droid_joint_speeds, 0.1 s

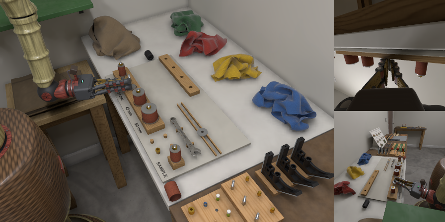R joints -51 29 63 94 -106 92 6, 497 153 59, 92 -38 1, 38 92 1, 6. Torso joints 244. Base. Camera 310 -681 705, 27 67 -69, 90 -43 -7

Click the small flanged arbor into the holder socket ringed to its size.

[0.00, 0.05, 0.01, -0.03, 0.00, 0.02, -0.02, 1.00, 0.001, 0.000, 0.000, 0.00]
